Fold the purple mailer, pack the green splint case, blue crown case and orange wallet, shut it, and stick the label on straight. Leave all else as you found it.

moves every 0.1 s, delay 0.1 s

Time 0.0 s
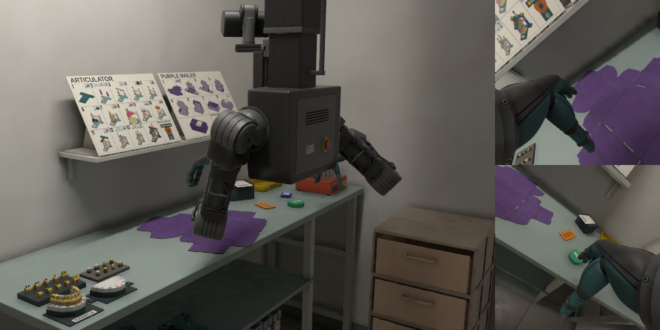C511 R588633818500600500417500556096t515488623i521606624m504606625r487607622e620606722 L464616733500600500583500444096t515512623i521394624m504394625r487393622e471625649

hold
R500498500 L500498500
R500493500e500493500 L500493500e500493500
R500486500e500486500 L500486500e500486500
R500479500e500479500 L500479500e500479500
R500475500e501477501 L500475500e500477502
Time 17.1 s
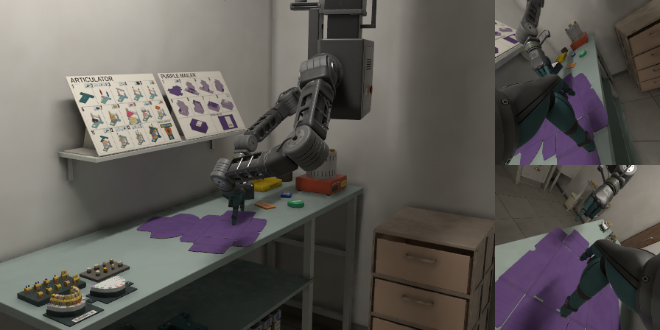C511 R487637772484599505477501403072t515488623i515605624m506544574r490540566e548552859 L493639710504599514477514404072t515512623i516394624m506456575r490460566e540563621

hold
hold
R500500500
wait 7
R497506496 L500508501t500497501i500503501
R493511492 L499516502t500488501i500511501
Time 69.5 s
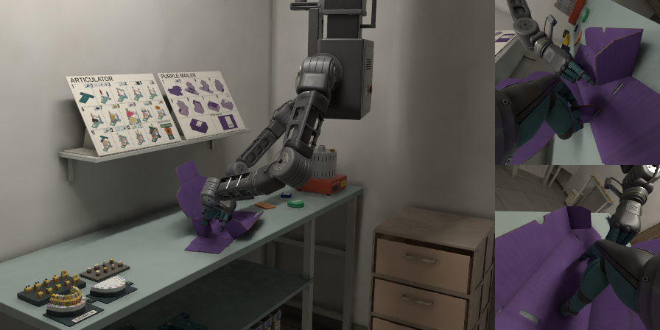C511 R478664763483598504477500403068t515490623i516603625m506544574r490540566e543567838 L462657736457587524470511405000t516463605i519449608m507455562r490457556e533582645

hold
Ri500489502
hold
hold
hold
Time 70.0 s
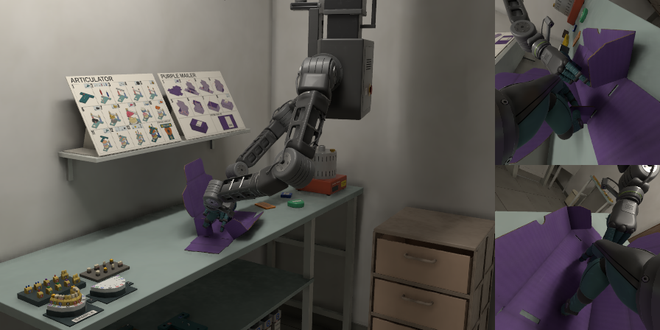C511 R478664763483598504477500403068t515490622i515603624m506544574r490540566e543567838 L463657736456587524470511405000t517463605i519449608m507455562r490457556e534582645

L501501500500500500500
hold
L502501500
hold
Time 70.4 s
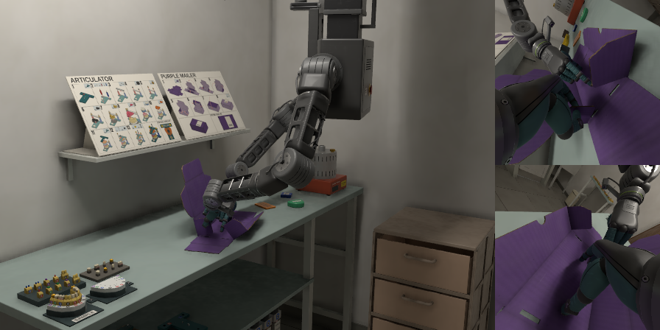C511 R478664763483598504478500403068t515490623i515603624m506544574r490540566e543567838 L463657736456586524470511405000t517463606i519449608m507455562r490457556e534582645

hold
L502501500
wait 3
Lt503489495i502511493
Lt501495498i501505497
Lt500501500i500499500
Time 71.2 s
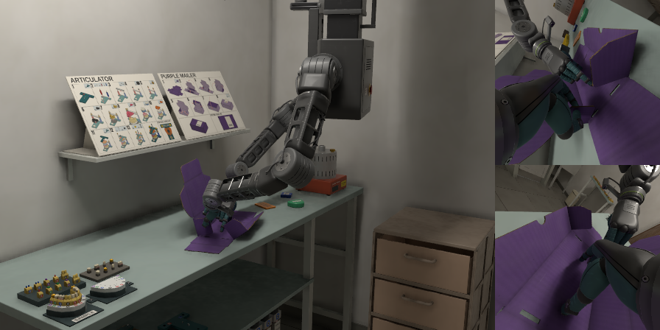C511 R478664763483598504478500403068t515490623i515603624m506544574r490540566e543567838 L463657736456586524470511405000t517463606i519449608m507455562r490457556e534582645

Lt500503500i499497500
Ri501488503 Lt500505500i499495500
Lt500512500i498485499m500501504r500501503
Lt500510502i498488499m500501506r500501505
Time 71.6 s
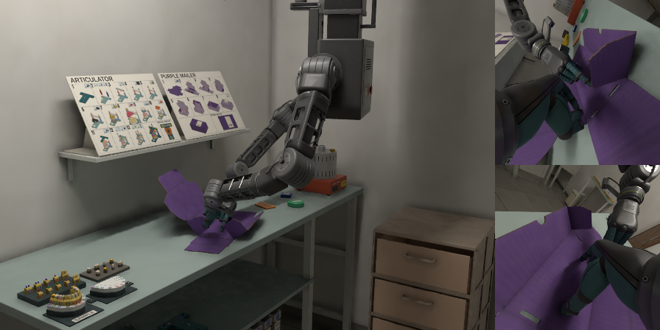C511 R478664763483598504477500403068t514490622i515603624m506544574r490540566e543567838 L463657736456587524470511405000t517465606i519446608m507455562r490457556e534582645

Lt501504501i499492500r500501505
L501500500t501499500m500500506r500501506
L506494496499500494500m500500506r500501505
L512487491498500486500m500501505r500501504
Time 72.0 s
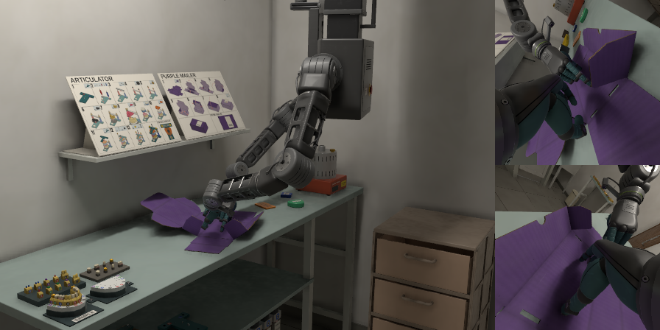C511 R478664763483598504477500403068t514490623i515603624m506544574r490540566e543567838 L463657736456587524470511405013t517473607i517434608m507456569r490459562e534582645

L511482488500500482500
L506481489505498481500
L501482491508497481500
L499484492509496481500
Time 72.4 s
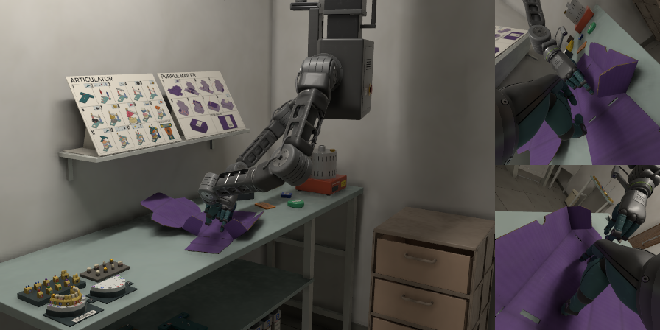C511 R478664763483598504477500403068t514490622i515603624m506544574r490540566e543567838 L467652732472593523473516405011t517472606i517434608m507457574r490459565e531579641

Ri502489503 L498485492509496482500
L498485491509496482500
L498485491509496482500
L497485492509495482500
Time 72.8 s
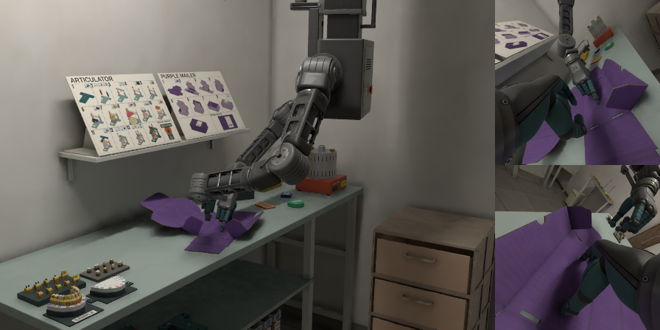C511 R478664763483598504477500403068t514490623i515603625m506544574r490540566e543567838 L467645729495594534484533407011t517472606i517434608m507457574r490460565e530578641

L499486492509495482500
L499486492509496482500
L499486492510496482500
L498486492510495482500
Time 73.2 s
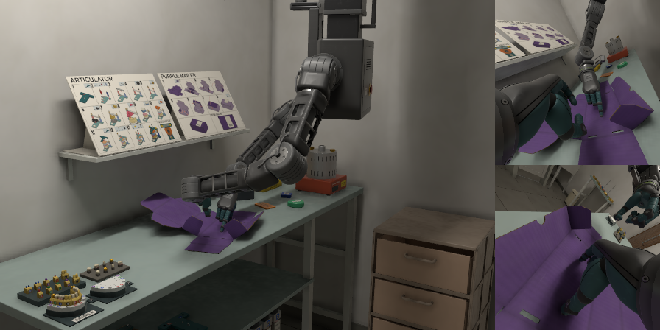C511 R478664763483598504477500403068t515490623i516603625m506544574r490540566e543567838 L467638726518587547502547412011t517472606i517434608m507457574r490460565e528578642

Ri501489502 L499487492509495482500
L499487492509496483500
L499490494507497488500
L500496497503499494500
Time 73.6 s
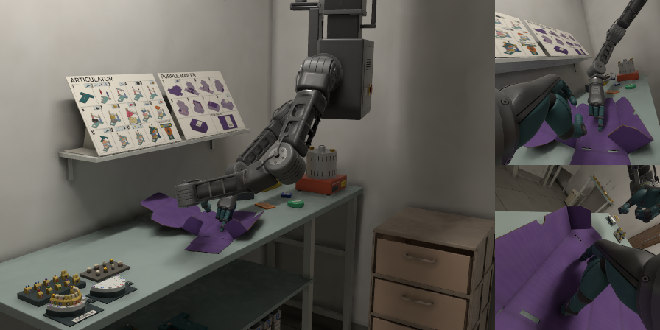C511 R478664763483598504477500403068t515490623i516603624m506544574r490540566e543567838 L466632723534573559521555419011t517472606i517434608m507457574r490460565e527579643

hold
Ri501488503
hold
hold
hold
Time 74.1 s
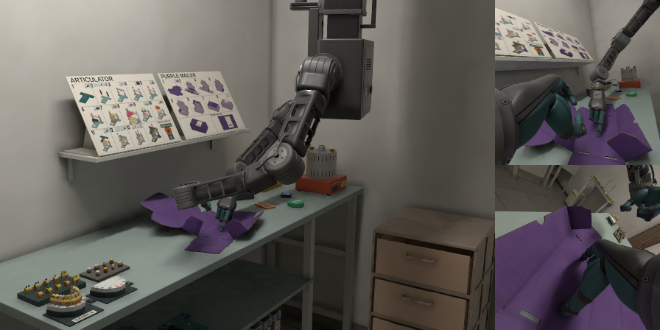C511 R478664763483598504477500403068t515490623i515603624m506544574r490540566e543567838 L466630723537570561524556421011t517472606i517434608m507457574r490460565e527579643

hold
hold
hold
hold
hold
hold
Ri500488503
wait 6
Ri501489503
hold
Ri502489502
Ri502490502
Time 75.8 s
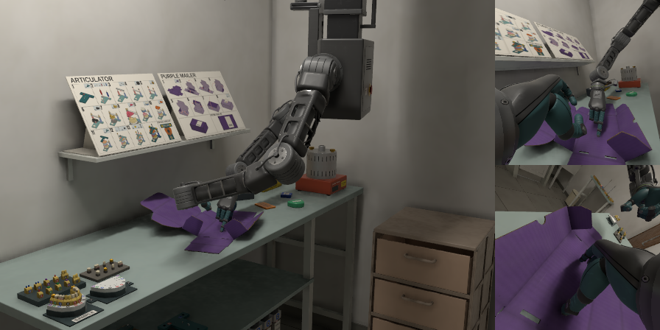C511 R478664763483598504477500403068t514490622i515602625m506544574r490540566e542567838 L466631723537570561524556421011t517472606i517434608m507457574r490460565e527579643

Ri501491502
Ri501490502
hold
Ri501489503 Lt500502504i499497505m499500504r500500501
Ri501488503 Lt501511513i499485514m499499519r500502512
Lt500526518i499471517m498480541r498493537
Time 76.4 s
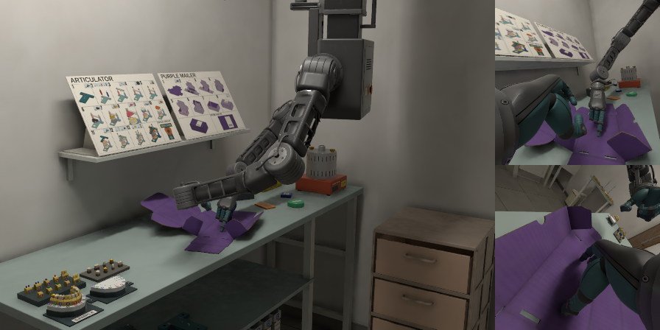C511 R478664763483598504477500403068t514490623i515603624m506544574r490540566e543567838 L466631723537570561524556421012t517472607i517433609m506457575r490460566e527579643

Lt499534513i503467510m498450545r497459554
Lt499528504i505479502m499440531r497440543
Lt498515499i505489498m500455511r497447519
Lt498507498r501468501
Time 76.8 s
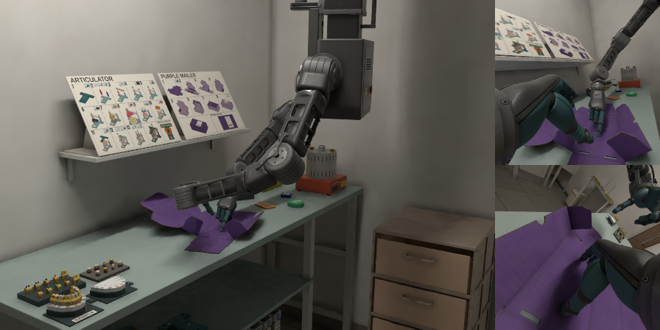C511 R478664763483598504477500403068t514490623i515603625m506544574r490540566e543567838 L466631723537570561524556421084t517506625i519398625m504415625r487427621e527579643

Lm500494499r501485498
hold
Lt500498501i500502501m500501500r500499499
L501501500501496496500t500483501i500516501m500512500r500511500
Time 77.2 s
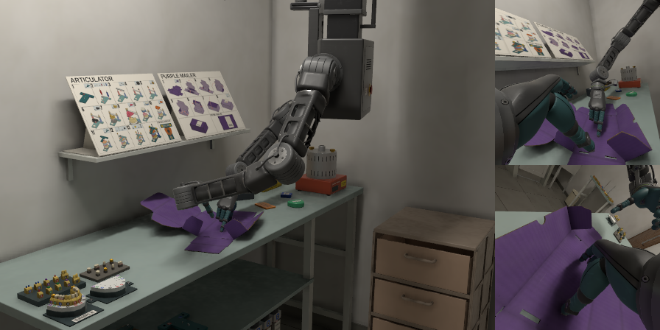C511 R478664763483598504477500403068t514490623i515603625m506544574r490540566e543567838 L466631723537570561524556421096t515512623i521394624m504394625r487395622e527579643

Ri502489503 L500501499502491491500
L500502499503487487500t500488501i500512500m500511500r500511500
L499502499504486486500i500510500m500512500r500511500e516506500
L499502499504486485500t500493499i500512500m500512500r500511500
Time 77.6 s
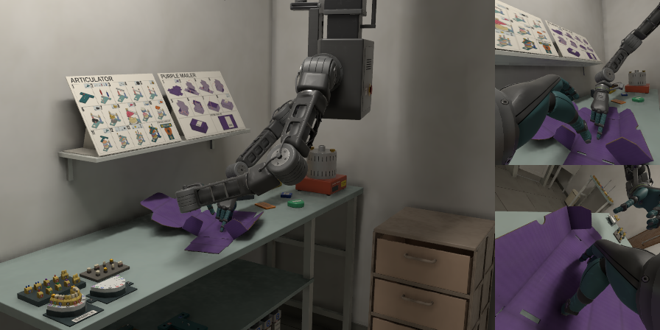C511 R478664763483598504477500403068t515490623i515603625m506544574r490540566e543567838 L466631723537565566538555425074t515497626i521410625m504406625r488405622e530579642

L500502499504486485500t500500498i500511500m500512500r500511500
L499502499503486486500t500495499i500505500m500510500r500511500
Ri501489502 L500502499503486486500t500492500i500504500m500505500r500505500
L500502500503486486500t500491500m500504500r500505500
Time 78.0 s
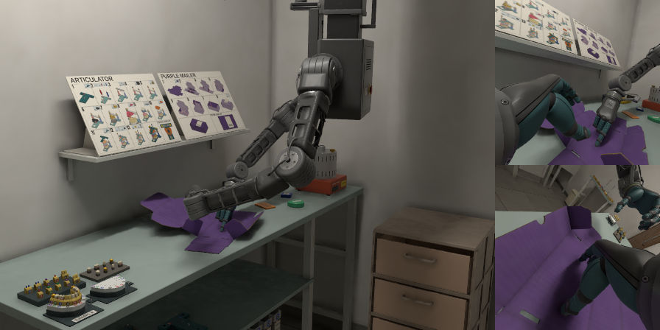C511 R478664763483598504477500403068t515490623i516603625m506544574r490540566e543567838 L465631723535554576562548438057t515493625i521422626m504420626r488419622e536581642

L500502500504486485500t500498500i500504500
L500503500504486485500t501484497i500511498m500507498
L500503500504486486500t500494499i500503499m500502499
L498505503503486486500t501481497i500507499m500505499
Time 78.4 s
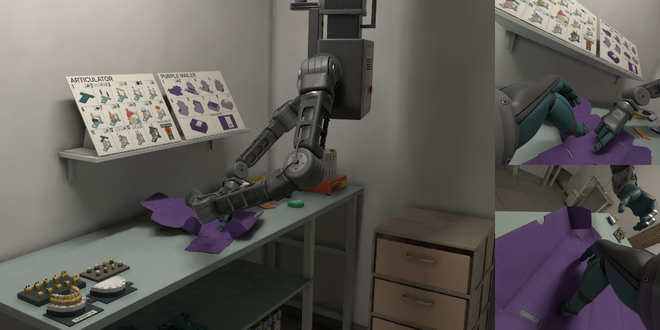C511 R478664763483598504477500403068t515490623i516603624m506544574r490540566e543567838 L464631723530543585581536454042t515484625i521427625m504425625r488423622e542582641

L494506508504487485500t499505501i500493501m500497501
L486512518506490485500e496511519
L477520530507493486500e481517535
L470526540508496486500e469518547
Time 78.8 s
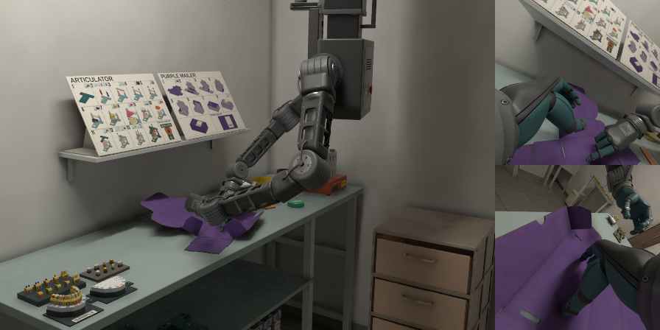C511 R478664763483598504477500403068t515490622i515603624m506544574r490540566e543567838 L461633727522533592593520470037t515478624i521427625m504426625r488424622e545584643

L469527542509496486500e464514552
L481528535509497488500e471510550
L498530526508498492500
L508525515505499496500
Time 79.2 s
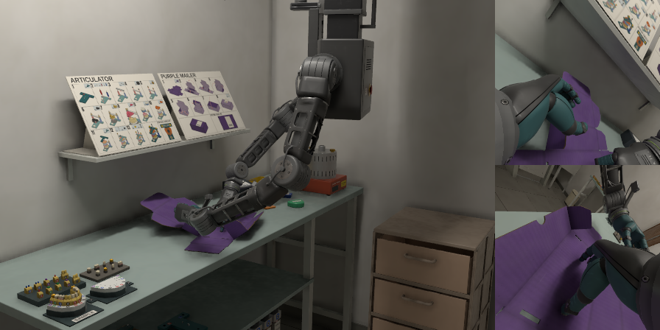C511 R478664763483598504477500403068t515490623i515603624m506544574r490540566e543567838 L449642743522517596597505477042t515482624i521424625m504425625r488424622e532590663

L507513506
hold
Ri501488503
hold
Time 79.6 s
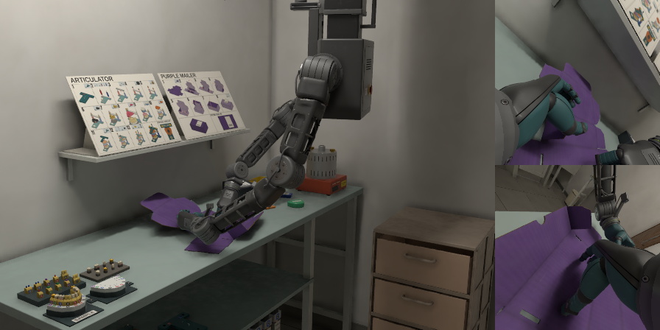C511 R478664763483598504477500403068t515490623i515603624m506544574r490540566e543567838 L451648747522512597597503478042t515482624i521424625m504425625r488424622e530591671

hold
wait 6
L509504500
L516507500
L522502499
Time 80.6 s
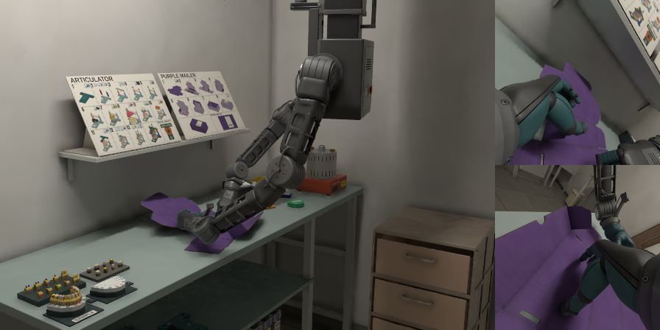C511 R478664763483598504477500403068t515490623i515603624m506544574r490540566e543567838 L451648746522512597597503478042t515482624i521424625m504425625r488424622e531591670

L522494497
L525492495
L526493495r499505499
L526496495r498507499
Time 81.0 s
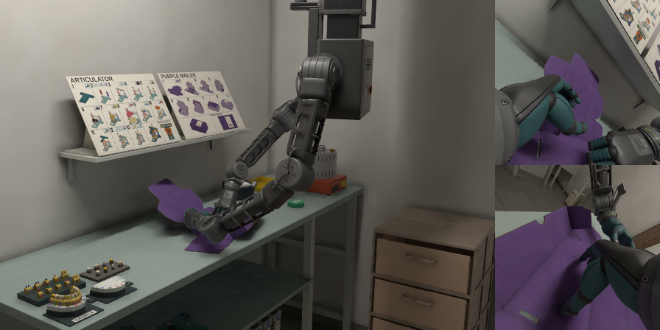C511 R478664763483598504477500403068t515490623i516603625m506544574r490540566e543567838 L458647746522512597597504478042t515482624i521424625m504425625r489419622e539592665

L527498494r498507499
L527501494r498507500
Ri500489503 L528503494r498507500
L527506495
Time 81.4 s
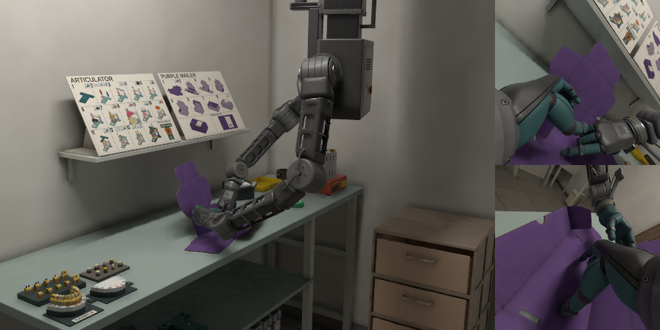C511 R478664763483598504477500403068t515490623i516603625m506544574r490540566e543567838 L467644744522513597597505478043t515482624i521424625m504425625r489422621e547591659

L525508496r497505500e518500498
Ri500489502 L517508497e512501501
Ri500490502 Lr497502500
L505505499r497501500
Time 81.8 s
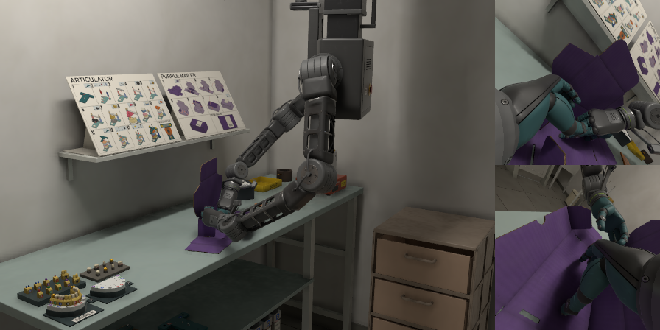C511 R478664763483598504477500403068t515490623i515602625m506544574r490540566e543567838 L475644742521512597597505478043t515482624i521424625m504425625r488426621e554591657

hold
Lr497500500
L504506499
Ri501489503 L504508499
L504509499
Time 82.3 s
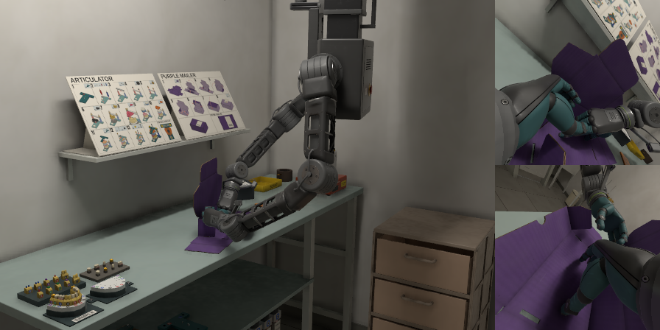C511 R478664763483598504478500403068t515490623i515603625m506544574r490540566e543567838 L475644742521513597597505478043t515482624i521424625m504425625r488425621e554591657

L504509499500500497500r497501501
Ri501489502 Lr496500501
hold
Ri501490502 L504508499
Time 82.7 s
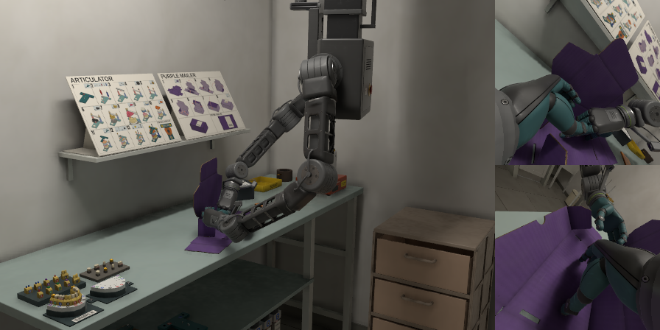C511 R478664763483598504477500403068t515490623i515602625m506544574r490540566e543567838 L475645742521513597597506478043t515482624i521424625m504425625r489425622e554591657

Lr495500500
Ri501489503
hold
L504509499r495500499
L504510499
Lr494500500
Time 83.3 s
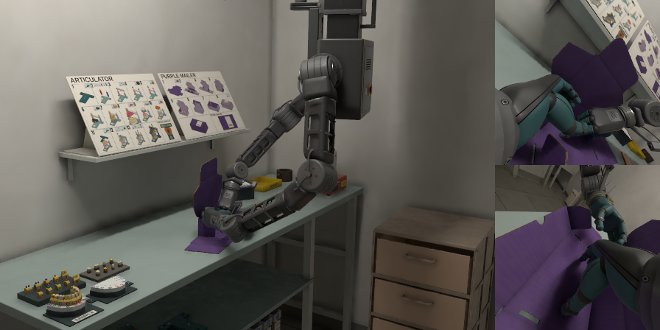C511 R478664763483598504477500403068t515490623i515602625m506544574r490540566e543567838 L475645742521513597597507478043t515482624i521424625m504425625r488424622e554591657

Lr494499500
hold
Lr494498500
hold
Lr493498501
hold
hold
Lr493499500
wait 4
Ri500490502
hold
Lr493498500
hold
hold
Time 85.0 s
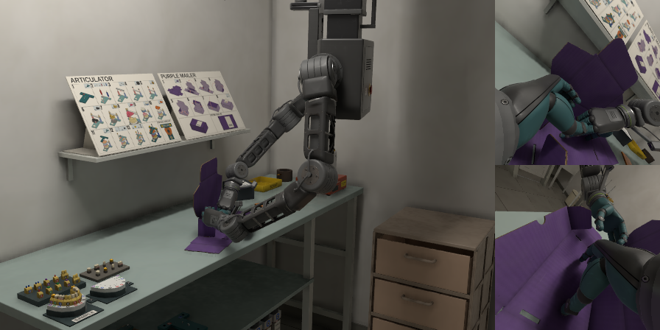C511 R478664763483598504478500403068t515490623i515603624m506544574r490540566e543567838 L475645742521513597597508478043t515482624i521424625m504425625r488424622e554591658

Ri501489503
R502500500500500500500
R507489500502501499500
R513475500t502500500 L504509499
R525471495502503501500t498497501i500506499
R537477486502504504500t497496500i500512497
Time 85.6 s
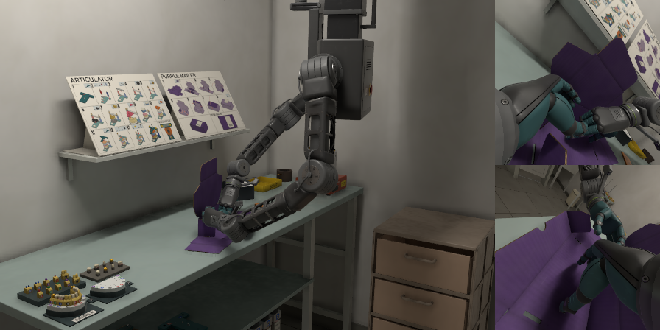C511 R480660763483598505477502403061t519492623i516592627m506544574r490540566e542564841 L475645742521513597597508478043t515482624i521424625m504425625r487423622e554592657

R548486476502504506500t497497500i499512497
R550490474502505507500 Lr494500500
R550493475502505507500
R549495476502505507500i500502499 L503510498
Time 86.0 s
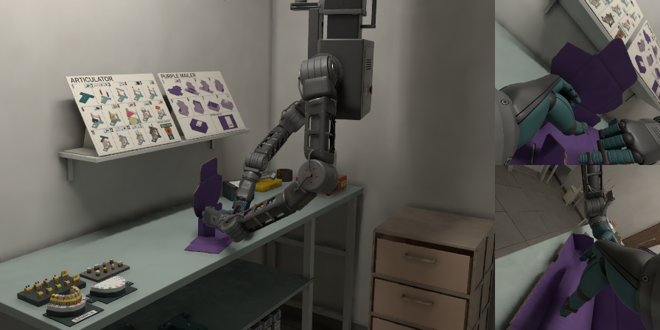C511 R496652756477597509472502404071t515488623i515603624m506544574r490540566e554570847 L475644742521513597597507478043t515482624i521424625m504425625r487423622e554591657

R541505479502504506500
R531519486501503504500
R513525494501501503500 Lr494501500
R496519501
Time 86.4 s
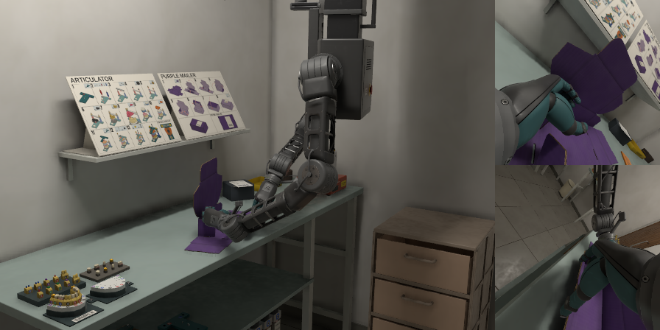C511 R512654748470595513466502406070t515488623i515602625m506544574r490540566e569580844 L475645742521513597597507478043t515482624i521424625m504425625r487423622e554591657

R485507505
R485496505 Lr495501500
R489491504
R490491503
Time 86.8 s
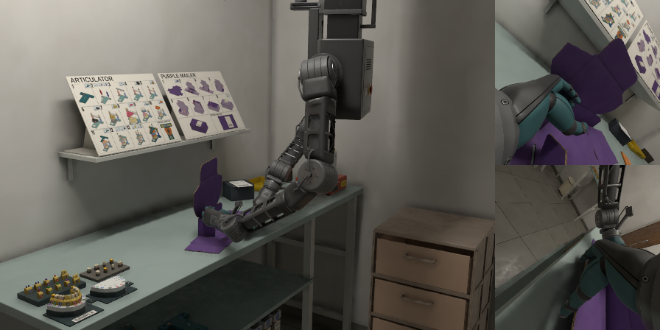C511 R510658748469594514465502406070t515488623i515601625m506544574r490540566e568581842 L475645742521513597597508478043t515482624i521424625m504425625r487424622e554591657

R489493503i500505498
R488493503i499506498
R487494504i499507498 Lr495500500
R487496504i498507497
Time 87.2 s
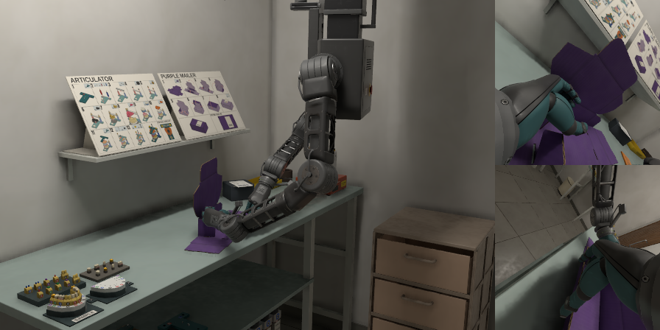C511 R505654749469594513466502406070t515488623i516602625m506544574r490540566e564579843 L475645742521513597597507478043t515482624i521424625m504425625r487424622e554591657

R487497503
R487499504i498505498
R487499504500501500500
R488500504i497504498
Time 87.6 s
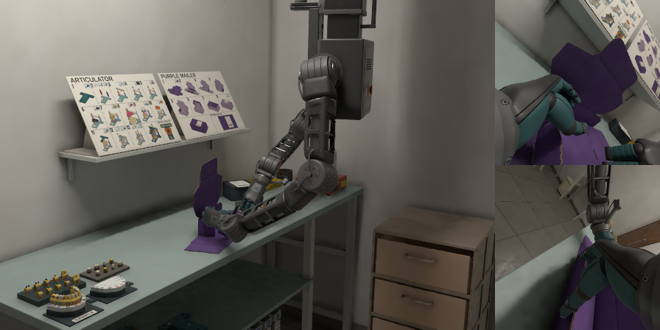C511 R500653751469594513466502406072t515488623i517606624m506544574r490540566e561577843 L475645742521513597597507478043t515482624i521424625m504425625r487424622e554591657

R491500502
hold
Ri496501499
hold
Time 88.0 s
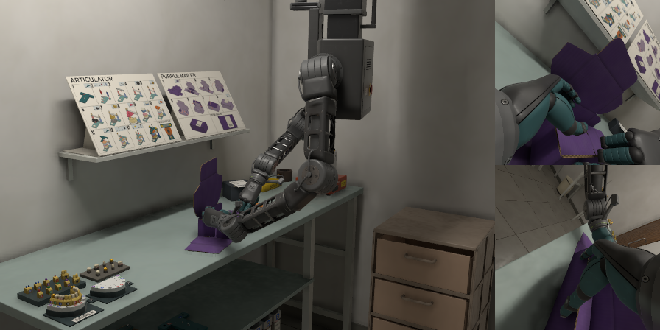C511 R497653752469594513466502406073t515488623i516608623m506544574r490540566e559576843 L475645742521513597597507478043t515482624i521424625m504425625r487423622e554591657

Ri496500499
R499500500i496500500
R494499499499502501500
R489498499499503501500i497499500
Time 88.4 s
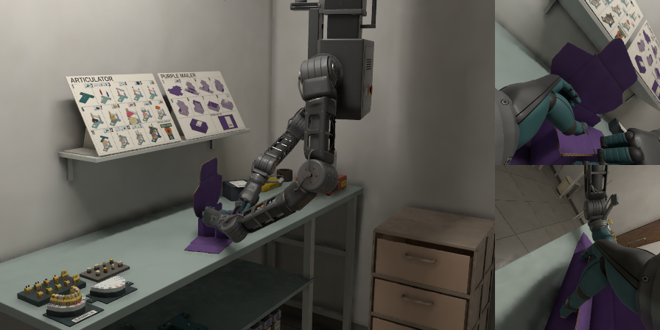C511 R496653752469594513466502406073t515488623i515607623m506544574r490540566e559576843 L475645742521513597597507478043t515482624i521424625m504425625r487423622e554591657

R490498499499503501500
hold
R495499501i494502498 Lr496504500
Ri493503498
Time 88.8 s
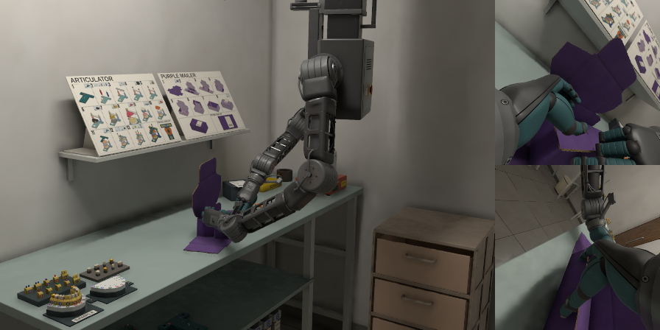C511 R494652751469594512465501406071t515488623i518604624m506544574r490540566e559576842 L475645742521513597597508477043t515482624i521424625m504425625r487421622e553591658

hold
R497500501i492504497 Lr496505499
R500500500i492503497 L504510499r496506499
R503499499i491502498
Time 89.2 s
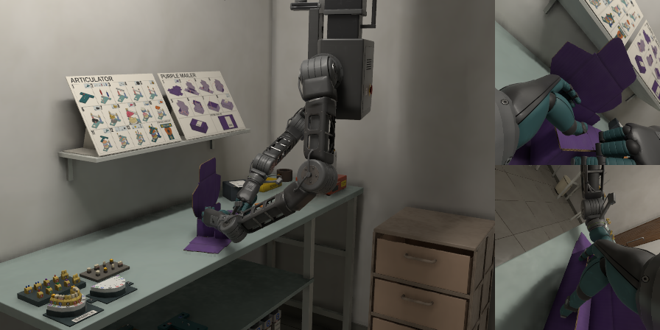C511 R494652751469594512465501406071t515488623i518603624m506544574r490540566e558576842 L475645742521513597597508477043t515482624i521424625m504425625r487421621e553591658

R503499499i493500499 Lr496505500
Ri494498500
Ri496496501
Ri497495501 Lr496505501
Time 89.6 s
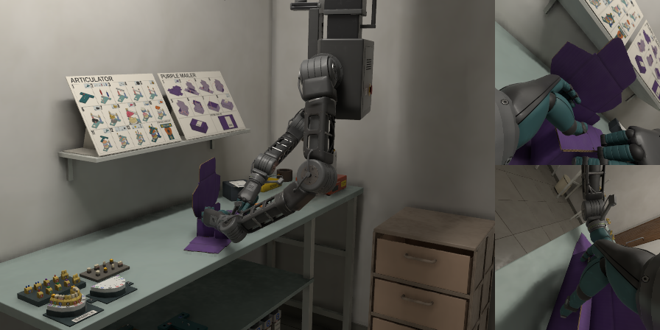C511 R495652750469594513464501407071t515488623i513604623m506544574r490540566e560577842 L475645742522513597597508477043t515482624i521424625m504425625r488423621e553592658

Ri498494501
Ri499494501 L505511499501500495500
Ri499495501 L503513498503501500500
Ri499495501 L501514498505501506500
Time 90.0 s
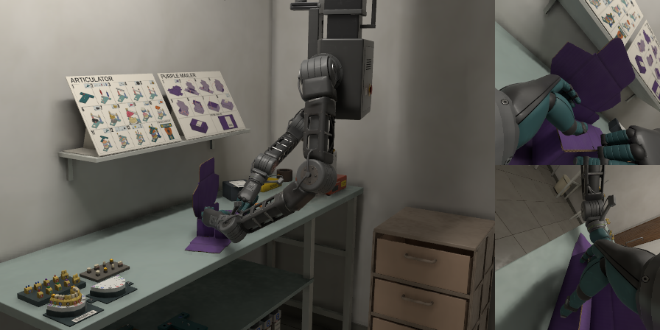C511 R495652750468594513464500407069t515488623i513599625m506544574r490540566e560577842 L475645742522513597597508477043t515482624i521424625m504425625r488424622e553592658

Ri500495501 L502515498506501510500
Ri500495501 L505514498505501512500r495501499
Ri500496501 L505512498503501508500
Ri500496501 L504508499502501503500r494500499
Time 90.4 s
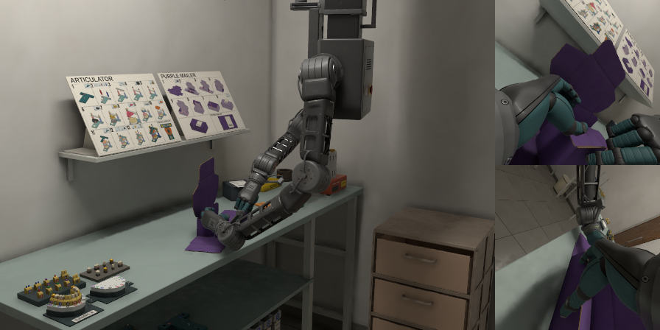C511 R495652750468594513464500407067t515488623i514596626m506544574r490540566e560577842 L475647742522511597593527476043t515482624i521424625m504425625r488427622e549594665

Ri500497501 L503508498r495499500
hold
Ri500499500 Lt496503500r496499501
R501501501500500500500 Lt495503500r497498500
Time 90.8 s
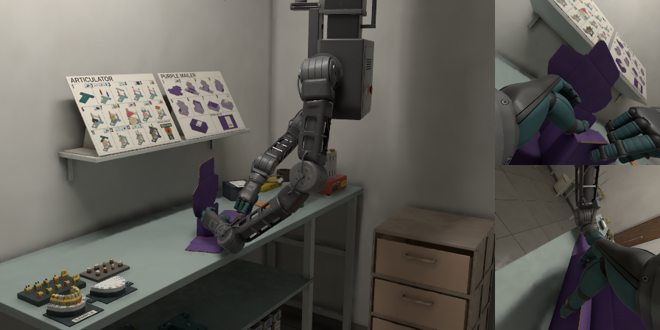C511 R495652751468594513463500407066t515488623i515593627m506544574r490540566e560577842 L475647742522510597591533475041t518480625i521424625m504425625r486426621e548594667

Ri500501500 Lr497498500
Lt494504499
Ri500502500 Lr498499500
Lt493504499
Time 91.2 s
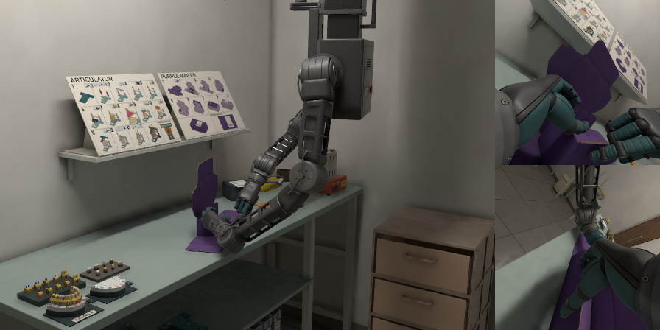C511 R495652751468594513464500407066t515488623i515594627m506544574r490540566e560577842 L475647742522511597591532476041t518481625i521424625m504425625r486424621e548594667

Ri500503499
Ri500503499 Lt492504500
Ri500504499 Lt492504500r498501501
Lt491504500
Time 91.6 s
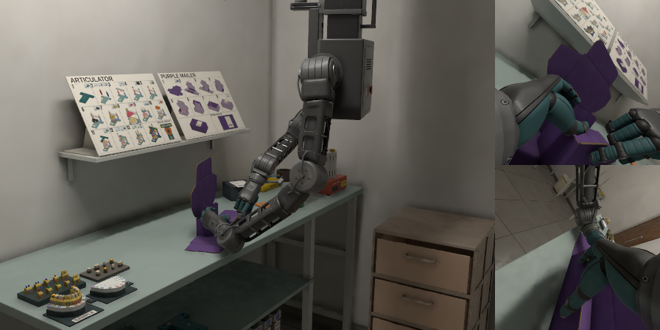C511 R495652751468594513464500407067t515488623i515596626m506544574r490540566e560577842 L475647742522511597592532475042t517482624i521424625m504425625r487423621e548594666

Ri500506499
Ri500507498 Lt491503499r498502500
hold
Ri500503499
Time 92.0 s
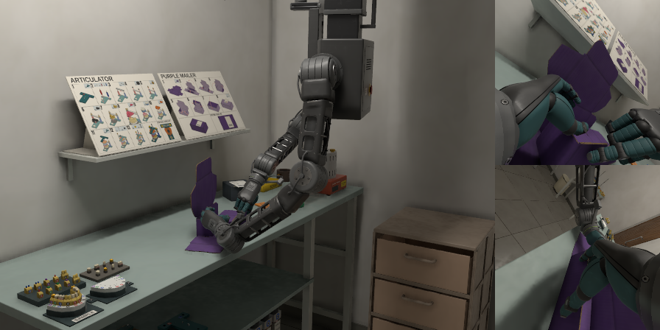C511 R495652751468594513464500407070t515488623i515603625m506544574r490540566e560577842 L475647742522511597592531475043t516482625i521424625m504425625r487423622e548594666

Lr499502499
hold
hold
hold
R507482505498503498500t500515501i500488502e501493512 Lt491504499
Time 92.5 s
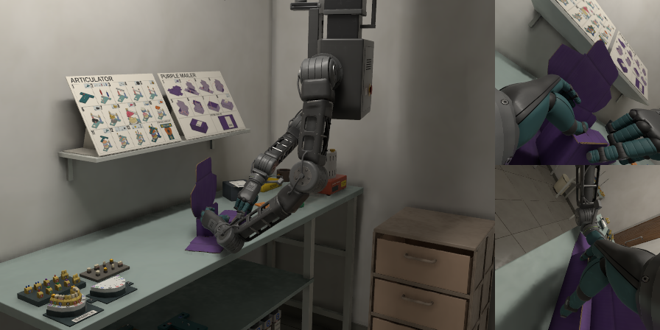C511 R495652751468594513464500407072t515488623i515606624m506544574r490540566e560577842 L475647742522511597592531475042t515481624i521424625m504425625r488424621e548594666

R511466511496506496500t500516501 Lr498500500
R508467517494510493500t500514499i500487501
R503482518492513491500t500509493i500489492 Lr498500501
R499492516491515489500t501511485i500489488 Lt492505499
